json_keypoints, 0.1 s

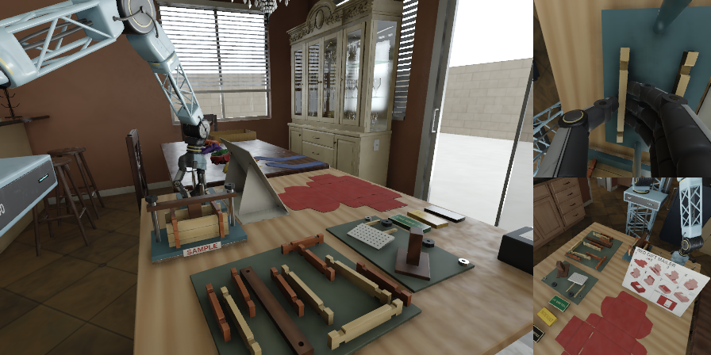R 519 535 60, -22 -2 -98, 98 -1 -22, 8, tips 0 -17 176, 30 14 178, 0 14 178, -30 14 178. Base. Camera 411 -574 439, 37 88 -29, 92 -40 -4
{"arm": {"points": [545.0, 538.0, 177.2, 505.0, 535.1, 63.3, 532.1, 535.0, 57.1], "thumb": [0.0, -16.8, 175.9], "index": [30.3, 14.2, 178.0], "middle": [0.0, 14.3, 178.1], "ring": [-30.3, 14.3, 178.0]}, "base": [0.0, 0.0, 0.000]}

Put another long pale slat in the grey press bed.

{"arm": {"points": [545.8, 537.3, 175.8, 508.8, 535.5, 61.2, 528.3, 535.4, 56.6], "thumb": [0.0, -9.7, 173.6], "index": [30.3, 9.5, 176.2], "middle": [0.0, 10.8, 176.7], "ring": [-30.3, 9.5, 176.2]}, "base": [0.1, 0.0, 0.000]}
